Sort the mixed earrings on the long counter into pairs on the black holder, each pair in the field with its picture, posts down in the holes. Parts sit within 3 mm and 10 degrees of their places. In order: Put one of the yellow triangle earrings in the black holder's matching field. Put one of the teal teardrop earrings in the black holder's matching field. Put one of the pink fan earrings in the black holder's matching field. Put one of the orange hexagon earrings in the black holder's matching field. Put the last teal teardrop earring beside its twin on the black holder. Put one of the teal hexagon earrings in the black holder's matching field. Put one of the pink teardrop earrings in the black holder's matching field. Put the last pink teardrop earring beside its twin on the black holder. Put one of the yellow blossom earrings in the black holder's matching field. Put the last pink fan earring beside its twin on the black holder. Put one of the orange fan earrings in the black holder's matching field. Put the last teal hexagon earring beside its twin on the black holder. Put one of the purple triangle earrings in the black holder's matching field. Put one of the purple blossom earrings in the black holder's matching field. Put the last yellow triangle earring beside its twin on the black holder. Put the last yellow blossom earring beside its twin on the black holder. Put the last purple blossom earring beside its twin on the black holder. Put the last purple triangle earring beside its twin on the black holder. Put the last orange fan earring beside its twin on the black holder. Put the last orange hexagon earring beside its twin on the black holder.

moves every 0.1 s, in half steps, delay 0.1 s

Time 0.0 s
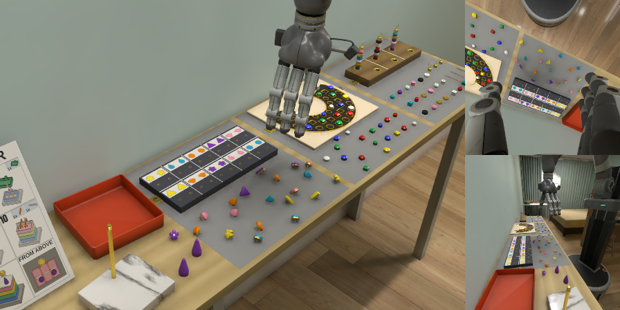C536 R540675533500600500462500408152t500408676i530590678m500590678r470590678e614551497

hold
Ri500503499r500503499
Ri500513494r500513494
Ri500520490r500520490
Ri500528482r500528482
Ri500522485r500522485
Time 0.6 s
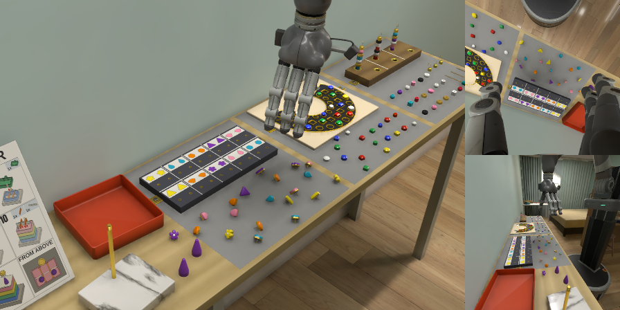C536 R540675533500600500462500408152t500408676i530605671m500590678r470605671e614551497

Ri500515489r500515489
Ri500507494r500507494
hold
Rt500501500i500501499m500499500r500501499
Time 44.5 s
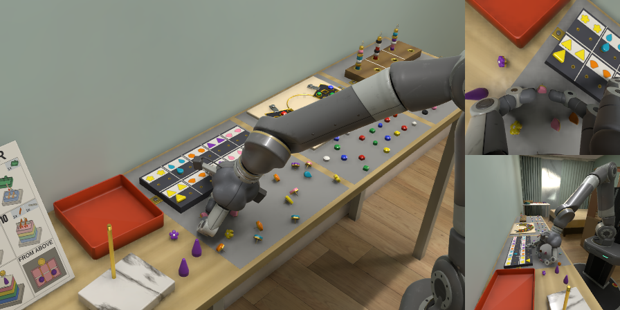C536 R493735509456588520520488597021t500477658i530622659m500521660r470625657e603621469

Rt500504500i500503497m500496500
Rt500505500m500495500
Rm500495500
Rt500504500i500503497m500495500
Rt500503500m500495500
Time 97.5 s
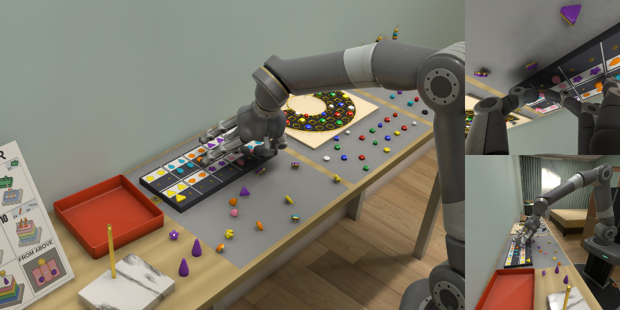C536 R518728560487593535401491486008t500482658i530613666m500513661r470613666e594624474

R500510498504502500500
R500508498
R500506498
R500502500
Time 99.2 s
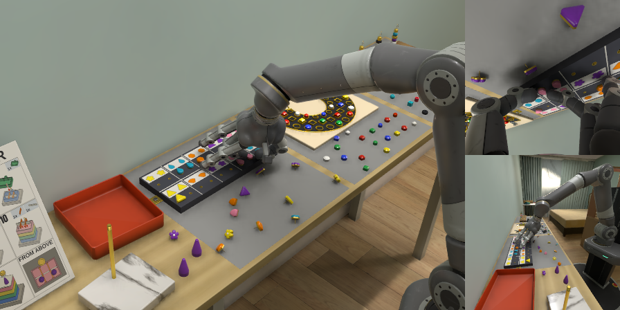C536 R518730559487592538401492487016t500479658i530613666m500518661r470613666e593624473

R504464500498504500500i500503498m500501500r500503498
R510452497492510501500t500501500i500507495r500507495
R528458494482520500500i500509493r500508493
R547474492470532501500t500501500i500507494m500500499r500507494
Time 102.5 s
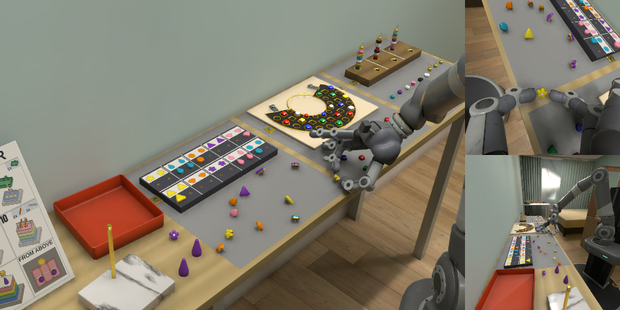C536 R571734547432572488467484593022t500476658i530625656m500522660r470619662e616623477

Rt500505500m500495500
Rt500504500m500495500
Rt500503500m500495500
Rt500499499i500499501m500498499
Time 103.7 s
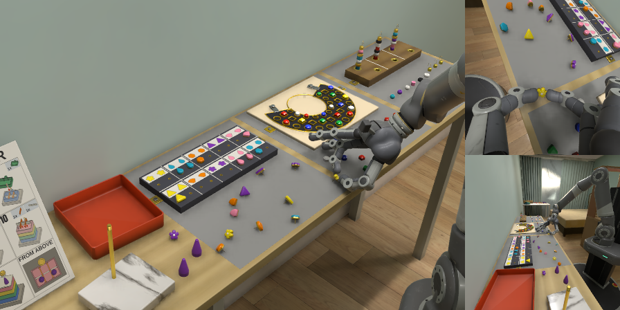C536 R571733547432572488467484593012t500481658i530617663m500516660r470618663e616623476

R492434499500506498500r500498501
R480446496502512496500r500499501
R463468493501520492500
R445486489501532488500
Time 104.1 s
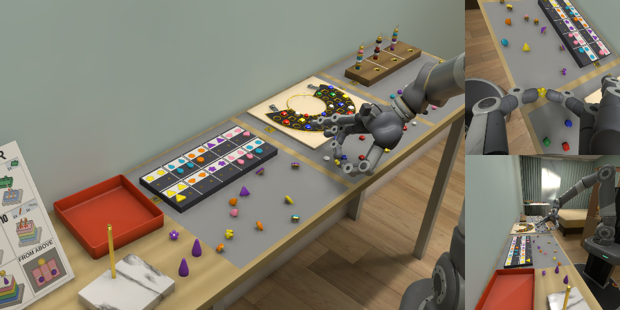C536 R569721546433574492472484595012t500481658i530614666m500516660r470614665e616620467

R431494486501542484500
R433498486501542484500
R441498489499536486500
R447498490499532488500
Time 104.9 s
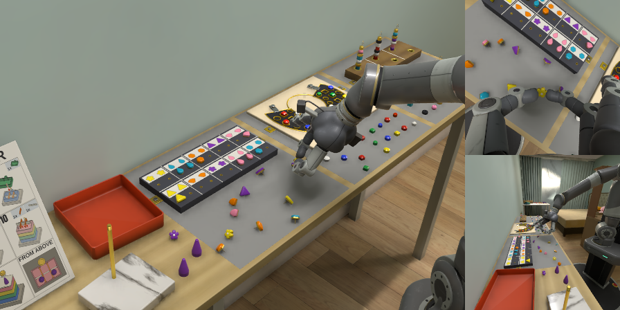C536 R544720542454586522521487597012t500481658i530613666m500516660r470613666e613617447

R451500492495530490500
R451500492495530490500
R449498492495530490500
R445498493493532491500
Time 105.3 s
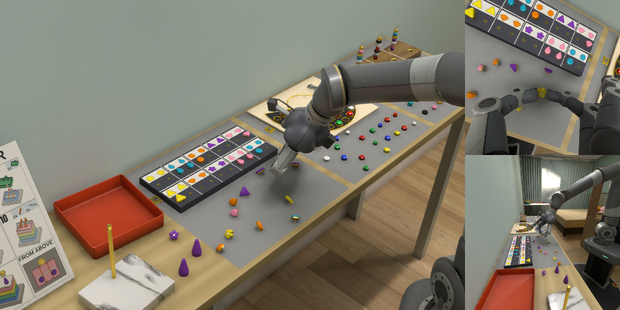C536 R533720541467590528542488590012t500481658i530613666m500516660r470613666e611618450

R443500493491534491500
R443500495491534491500
R437500493491538489500e460516572
R419498491487548487500
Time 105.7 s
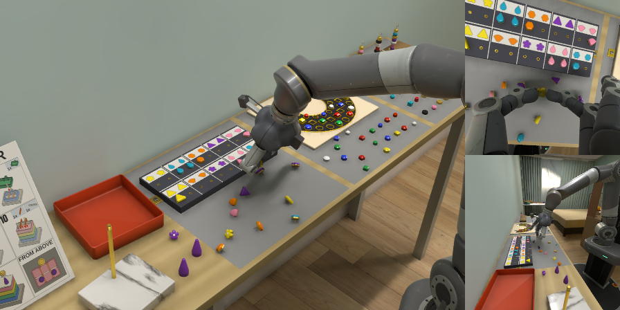C536 R521719539481594528562489578012t500481658i530613666m500516660r470613666e605619460

R407500492483558487500
R403502488479558490500
R405500490479556492500
R409500492479554494500
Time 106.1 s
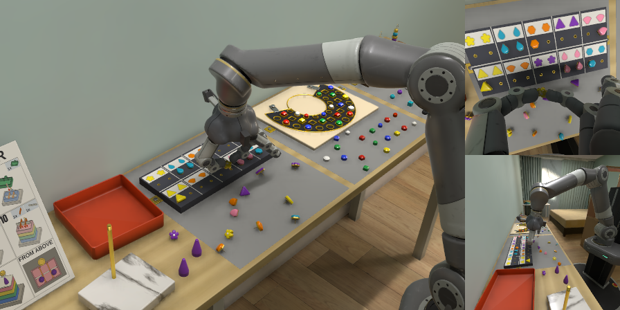C536 R501719537500598519588490547012t500481658i530613666m500516660r470613666e587628480

R411502490480552496500
R415502489480550500500
R421502491480548502500
R425502494482546504500
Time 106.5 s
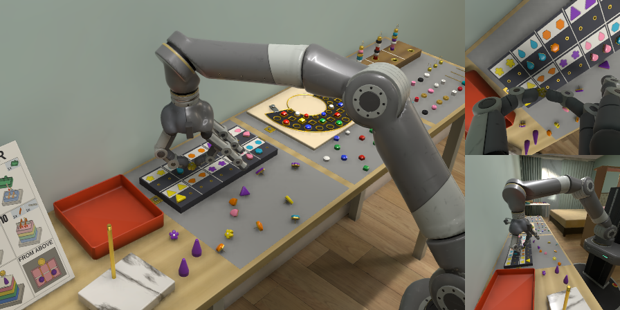C536 R482719534509600502599491510012t500481658i530613666m500516660r470613666e565645490

R433506496484540503500
R449516496488530505500
R468524499492520505500
R484526501496510504500
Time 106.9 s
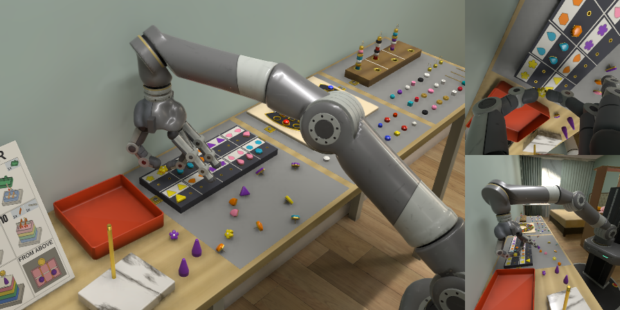C536 R467721532506599488598492480012t500481658i530613666m500516660r470613666e550662494

R492526503
R498516502
R500508500498500500500
hold
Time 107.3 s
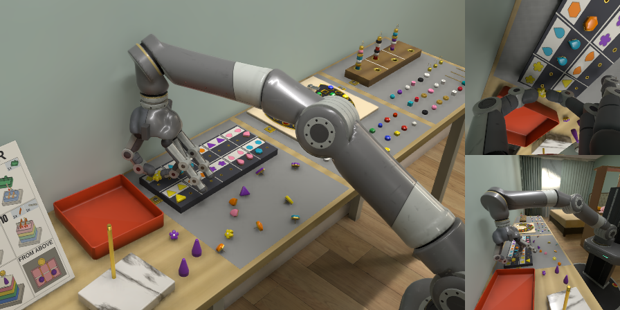C536 R465727532504599486597493475012t500481658i530613666m500516660r470613666e549664495

hold
hold
R502502500506494501500e508486499
R502508498512488501500
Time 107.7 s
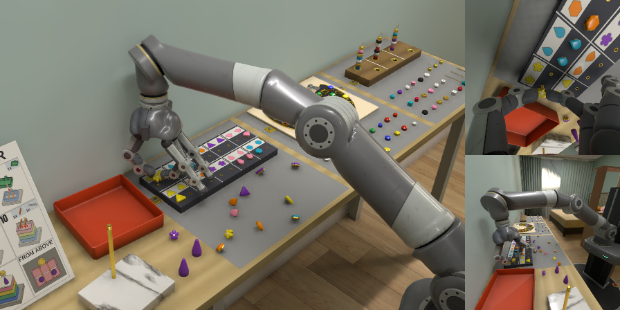C536 R465727532504599485597493475012t500481658i530613666m500516660r470613666e549664495

R502508498512490499500
R502510498508494499500
R502510500
R500506500
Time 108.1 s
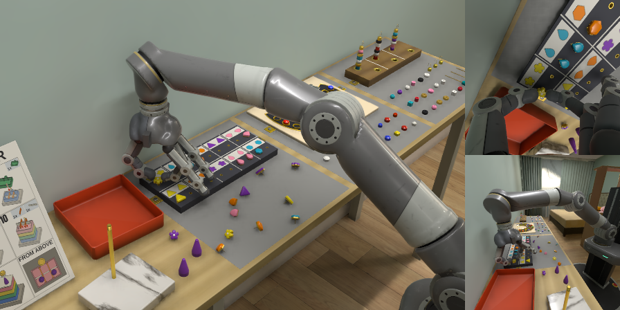C536 R465729532504600493598494482012t500481658i530613666m500516660r470613666e551660494

hold
hold
hold
Rt500501500r500501499
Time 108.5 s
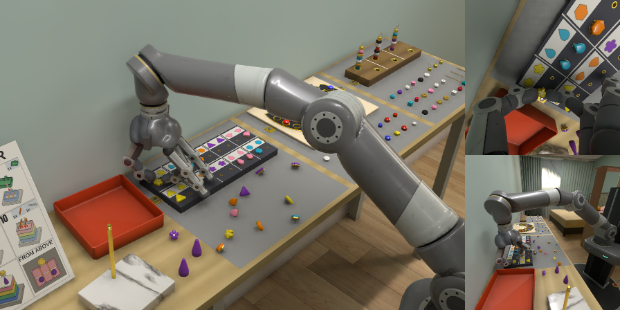C536 R465730532504600493598495482012t500481658i530613666m500516660r470613666e551660494

Rm500499500r500500499
Rt500499500m500501500r500500501
Rt500498500m500503500
Rt500496500m500504500
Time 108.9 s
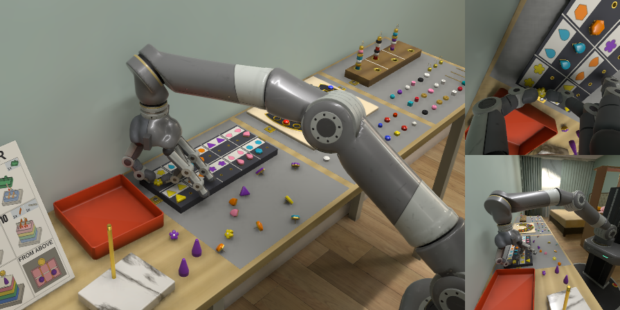C536 R465730532504600493598495482012t500480658i530613666m500516661r470613666e551660494

Rt500497500i500505496m500504500r500505496
Ri500508494r500508494
Ri500509493r500509493
Ri500506494r500507494
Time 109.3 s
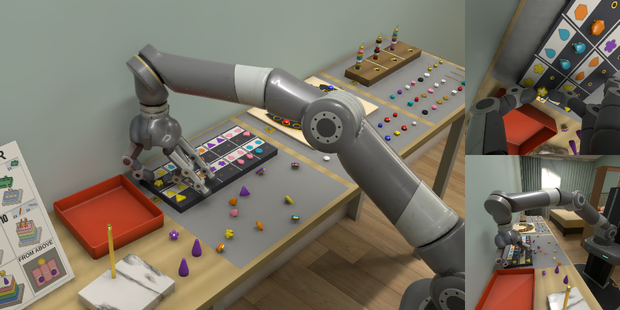C536 R465730532504600493598495482020t500477658i530619662m500520661r470619662e551660494

R500492500i500503497
R502482500i500502498
R510464495504502500500i500505496r500504497
R519452490508506497500
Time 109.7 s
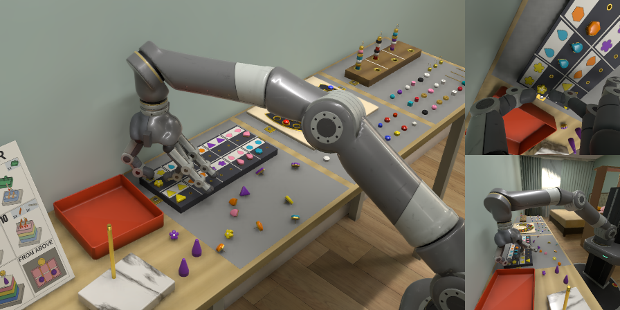C536 R466727532504600493598495481020t500477658i530620661m500520661r470621660e551660493

R538460479514514495500r500503497e536444475
R556478471519520492500i500501499
R573486462523524488500
R584494455527528484500
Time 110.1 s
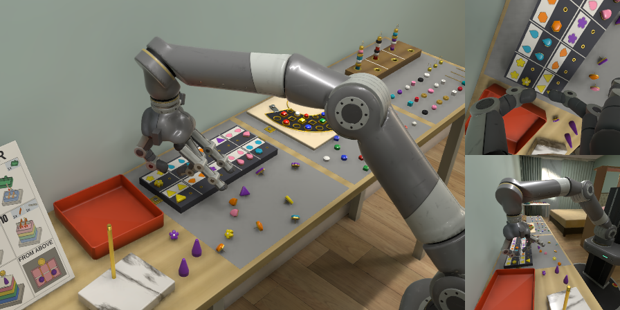C536 R476720527508600505595494469020t500477658i530625657m500520661r470625657e559648487

R588500452531530481500
R590502452530530479500
R573504462523524482500
R546508476513516487500
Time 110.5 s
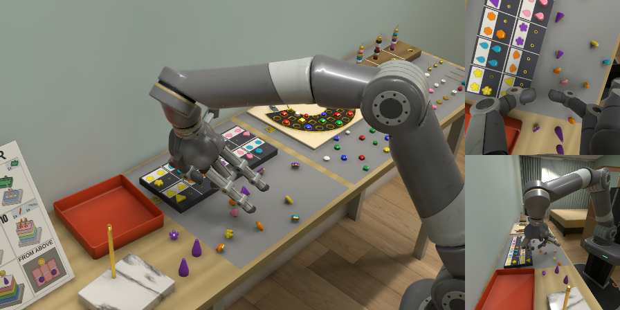C536 R495720517524594523585492447020t500477658i530625657m500521661r470625657e570633473

R529510485507510489500
R523512488505508490500e487498467
R523510486505508492500e479496446
R523508484507508493500e481498439
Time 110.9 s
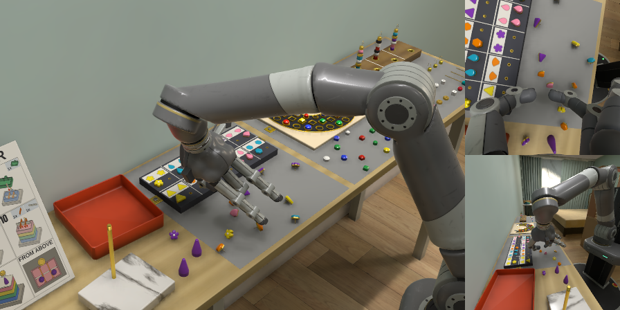C536 R503722514532591526579489440020t500477658i530625657m500521661r470625657e570631466

R521514488507508493500e479502442
R519528490505506494500e473508442
R515532493504506496500e474512450
R508522497e481510469
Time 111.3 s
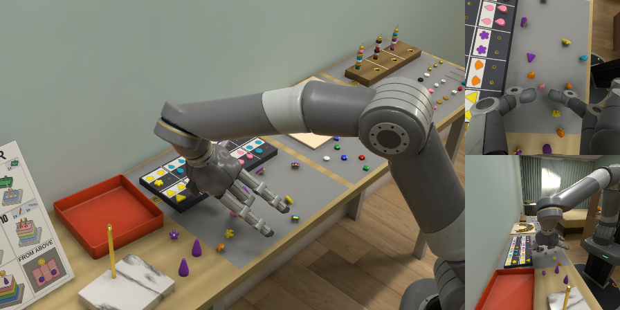C536 R507727511538588528575489435020t500477658i530625657m500521661r470625657e566631453

R502512502e489506487
hold
hold
hold
R500510502
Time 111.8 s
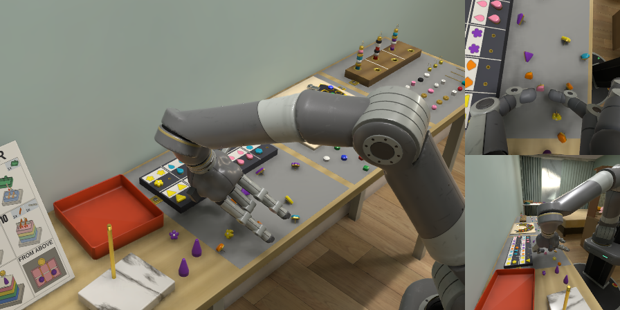C536 R508729511538588528575489434020t500477658i530625657m500521661r470625657e563633449

R502520502500498500500e491504493
R502522502e489506487
R500520500e489508487
R500516500e491506491
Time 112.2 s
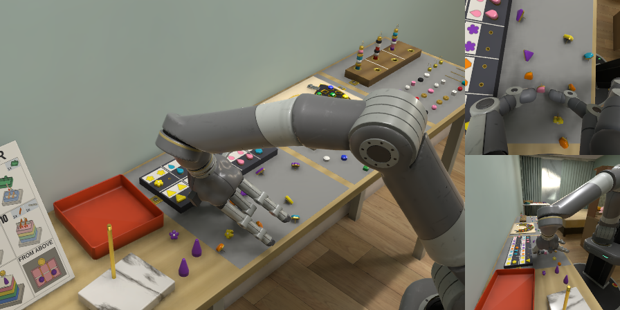C536 R508732511538588529575489435020t500477658i530625657m500521661r470625657e562634447

R500512498
hold
R500504502
hold
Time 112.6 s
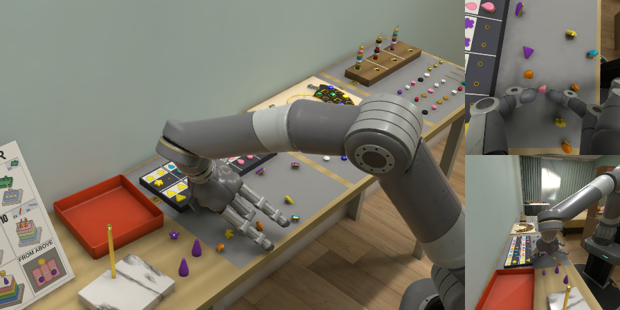C536 R508735511538588529575489435020t500477658i530625657m500521661r470625657e560635446

hold
hold
Rt500505500m500494500
hold
Rt500505500
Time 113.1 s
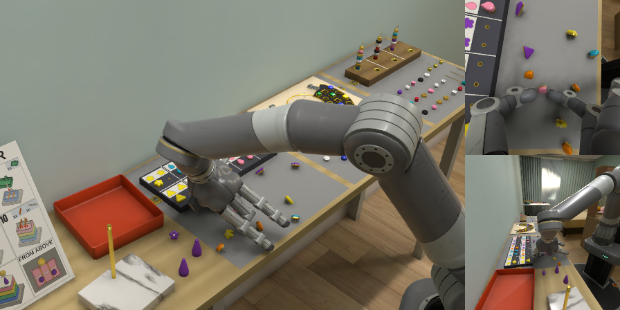C536 R508735511538588529575489435016t500479658i530625657m500518661r470625657e560635446

Rt500504500m500494500
Rt500503500m500494500
Rt500500499i500498502m500497498r500498502
Ri500496504m500497497r500494505
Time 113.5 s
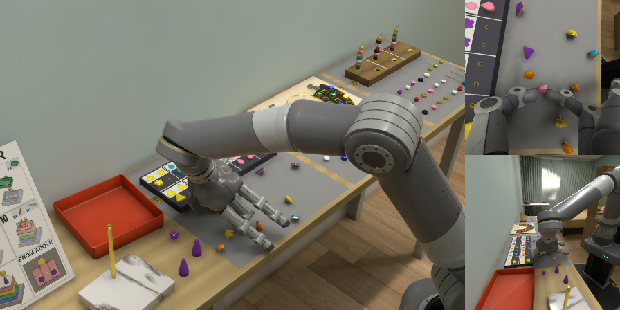C536 R508735511538588529575489435010t500482659i530625657m500515662r470625657e560635446

Ri500495504r500493506
Rm500498498r500493505
Ri500497503r500494505
R500494500i500495504m500499499
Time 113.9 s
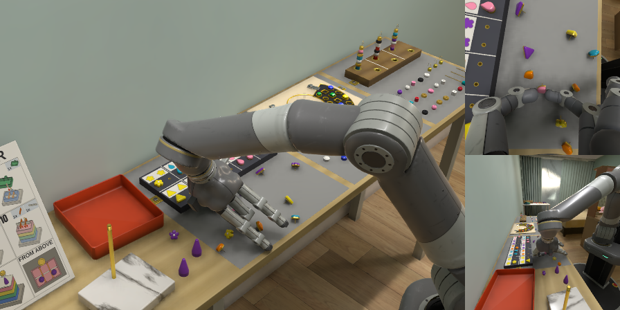C536 R508735511538588529575489435010t500480658i530619661m500514660r470617663e560635446

R500482500
R500460502500498500500
R501434508498498502500
R502430524495494506500
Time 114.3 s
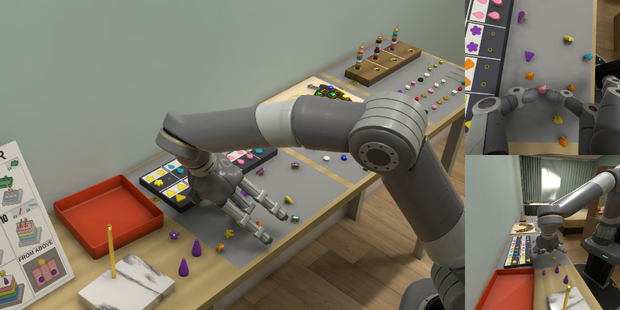C536 R508729511538588529576489436011t500481658i530615665m500514660r470614666e562634446

R506450550489486513500
R508474574484480519500
R508490594478474524500
R507498602474470526500
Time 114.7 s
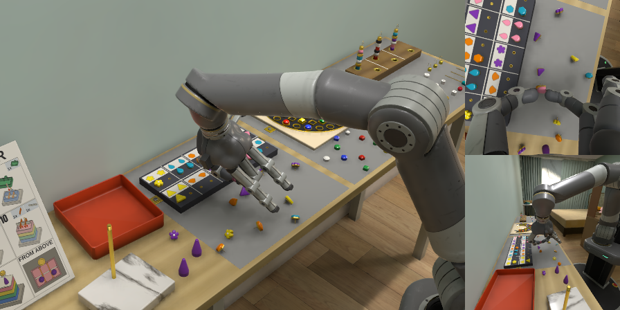C536 R509719524524594523584492446011t500481658i530615665m500514660r470614666e570629451

R507500604472468524500
R509498602472470522500
R506500598472470522500t500502499i500499501m500498500r500500499
R506502598472470520500
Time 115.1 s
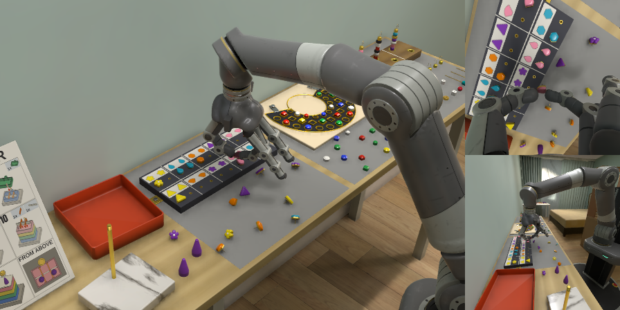C536 R510719546504600505595498469011t500481658i530615665m500514660r470614666e571631466

R506502590473472516500r500499500
R505504582475476512500i500502499m500497499
R504504574475478512500
R503512564477478510500t500502499i500503497
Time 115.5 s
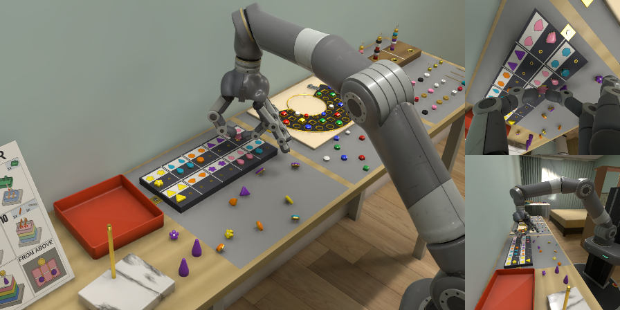C536 R511719565494599485599504489010t500481658i530616665m500514661r470613665e567642489

R503518558481480508500
R500524544484486505500
R500530526490492503500
R499528510
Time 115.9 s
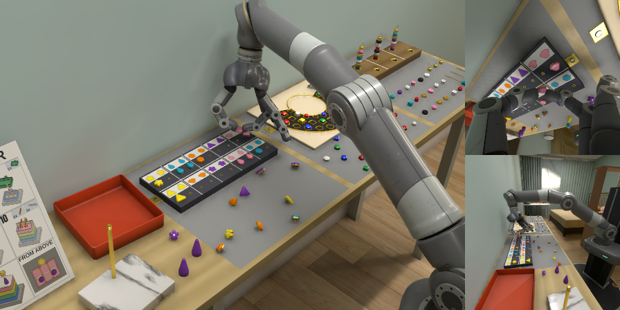C536 R512723576493595470600508501010t500481658i530612667m500514661r470613666e566661509

R498518502
hold
R500502500
hold
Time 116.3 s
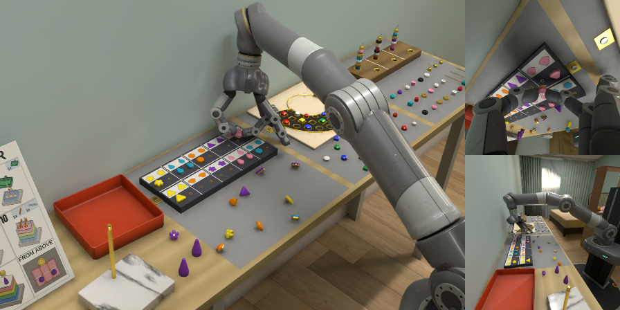C536 R511727577493595470600508502010t500481658i530612667m500514661r470613666e565665512

R500500498
hold
hold
R498506502498500500500
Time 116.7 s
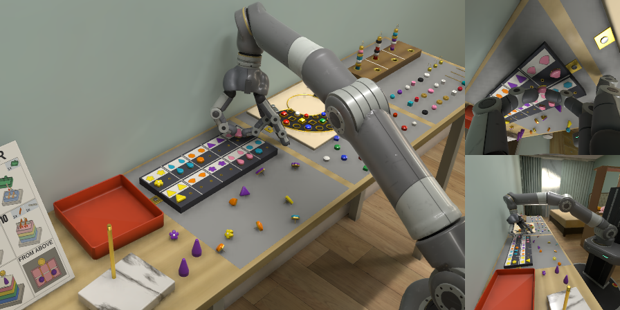C536 R511726577492595470600508501010t500481658i530612667m500514661r470613666e565664512

R498510504
R498512504
R500510500
R502510502
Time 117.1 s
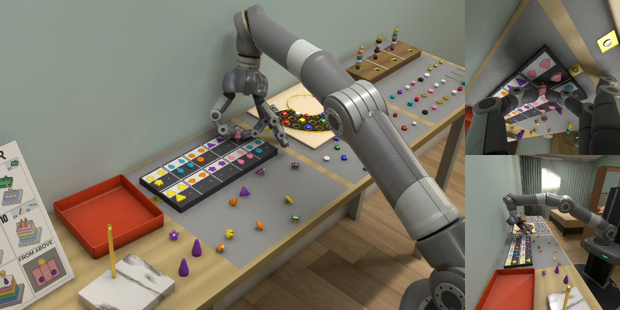C536 R511729577492595469600509501010t500481658i530612667m500514661r470613666e565666513

R502508502
hold
hold
R500500500
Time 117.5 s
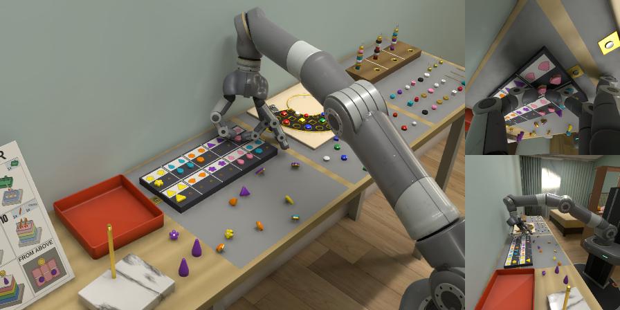C536 R511730577492595469600509501010t500481658i530612667m500514661r470613666e565666513

hold
Ri500505496m500498499
Rt500501500i500502499m500499500
Rt500499500i500501500m500501500
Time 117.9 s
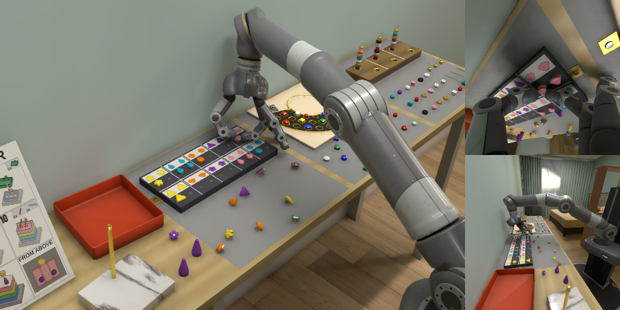C536 R511730577492595469600509501010t500481658i530612667m500514661r470613666e565666513

Rt500497500m500502500
Rt500496500m500504500
Ri500504497m500506500r500504497
Ri500507495r500506496
